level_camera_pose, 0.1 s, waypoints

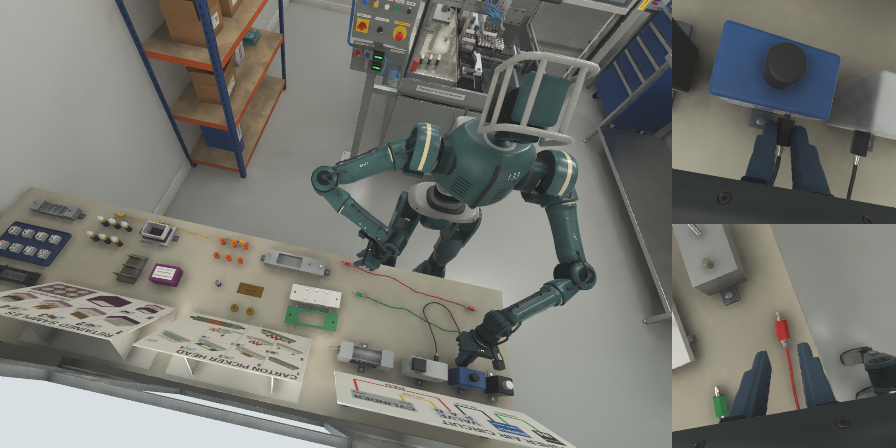R 190 1025 467, -40 91 13, 33 0 94, 27. L 522 1044 126, -17 91 -39, -98 -11 18, 15. Base. Camera 1099, 9 85 51, 99 -10 0
R548756367460591513533500594027 L631761282483591461402489518015 B500500500

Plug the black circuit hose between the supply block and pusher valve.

R547757366460591514533500594027 L630761278483590460402489517000
